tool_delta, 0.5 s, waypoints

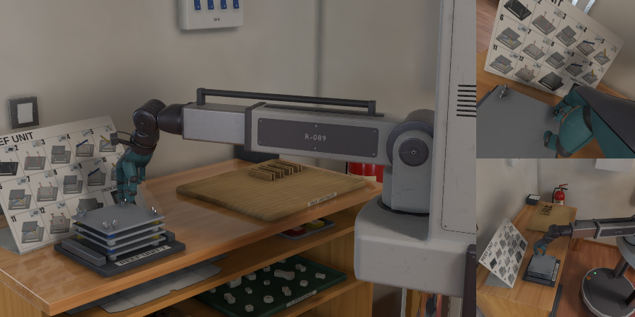R -281 505 1554, -2 98 -19, -52 15 84, 37, tips 15 27 122, 17 90 122, 6 68 123, -9 31 78, -19 32 70. Base. Camera 627, 0 25 97, 100 1 0

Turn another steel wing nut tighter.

R519464482502481438501t500500500i505502500m501500500r501500500l500500500 B500500500
